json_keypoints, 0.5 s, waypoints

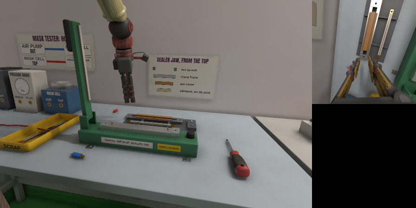R 689 -230 115, 24 -7 -97, -97 -4 -24, 28. Base. Camera -34 -313 296, 96 -4 -29, -4 -100 3
{"arm": {"points": [660.4, -221.5, 231.5, 712.4, -229.1, 120.9, 665.7, -231.1, 109.6]}, "base": [0.0, 0.0, 0.000]}

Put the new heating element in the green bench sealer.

{"arm": {"points": [622.5, -318.0, 185.4, 648.6, -323.7, 66.0, 601.6, -313.3, 64.9]}, "base": [-0.1, 0.0, 0.000]}
